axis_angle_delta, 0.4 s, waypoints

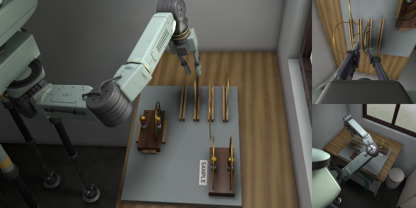R 643 341 199, 22 7 -97, -92 -33 -24, 24. Base. Camera 1046 -574 1126, -36 57 -74, 90 43 -10

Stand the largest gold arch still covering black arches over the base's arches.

position: 0.8 0.2 -3.0; rotation: 0.73 -0.66 0.15 0.5
